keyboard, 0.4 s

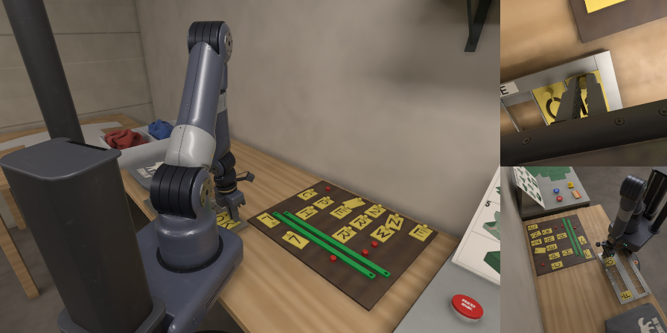R -62 590 788, 14 99 8, 63 -2 -77, 11. Base. Camera 625, -1 45 89, 100 1 0

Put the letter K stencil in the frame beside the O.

> a3 r1 j2 x4
